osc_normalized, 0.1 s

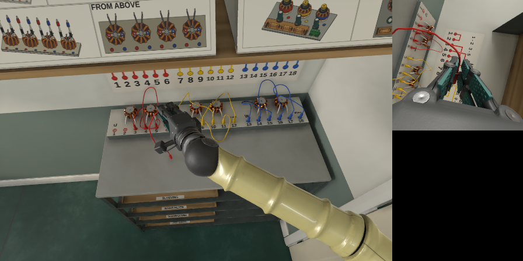R 702 -48 413, 72 61 -33, 33 11 94, 11. Base. Camera 302 -233 965, 53 13 -84, 20 -98 -3

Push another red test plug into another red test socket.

[-0.007, 0.000, 0.044, 0.005, 0.005, -0.008, 0.88, 0.000, 0.000, 0.000]
